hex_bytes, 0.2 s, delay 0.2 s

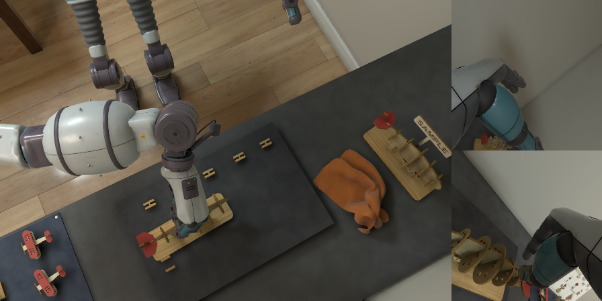R -106 1000 134, -35 89 -27, 40 -12 -91, 3, tips 21 41 153, 24 75 155, 9 55 90. L 166 627 465, 61 23 -76, -78 0 -63, 119, tips 21 14 152, 30 -130 154, 6 -130 154. Camera 1984, 0 96 29, 100 0 0

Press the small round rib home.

9B27CB7AA85A9027C1F87800800800800800800800800800800802800800800800000800800800800800800800800800
